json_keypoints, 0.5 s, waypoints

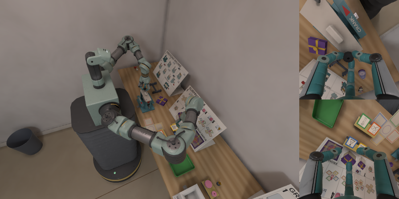R 463 -339 220, 0 0 -100, 0 100 0, 44, tips 0 -30 146, 26 15 147, -26 15 147. L 382 154 150, 0 0 -100, -98 18 0, 20, tips 0 17 145, 12 -15 146, -18 -2 145. Base. Camera 40 -667 1008, 29 60 -75, 92 -39 4
{"right": {"points": [462.8, -339.1, 340.5, 462.8, -371.3, 220.6, 462.8, -307.4, 220.4], "thumb": [0.0, -30.0, 146.4], "index": [25.7, 15.1, 146.6], "middle": [-25.8, 15.1, 146.7]}, "left": {"points": [381.5, 153.2, 270.0, 361.9, 157.2, 150.0, 401.2, 150.1, 149.9], "thumb": [0.0, 16.6, 145.0], "index": [12.0, -15.5, 145.5], "middle": [-17.6, -2.4, 145.2]}, "base": [0.0, 0.0, 0.000]}

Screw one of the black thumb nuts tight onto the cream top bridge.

{"right": {"points": [462.8, -338.5, 340.7, 462.8, -370.8, 220.8, 462.8, -306.8, 220.6], "thumb": [0.0, -29.5, 146.5], "index": [26.1, 15.3, 146.7], "middle": [-26.1, 15.3, 146.8]}, "left": {"points": [381.5, 153.4, 274.1, 356.2, 158.4, 154.0, 408.9, 150.1, 154.3], "thumb": [0.0, 25.9, 145.5], "index": [20.5, -18.4, 145.9], "middle": [-25.0, -8.2, 145.6]}}
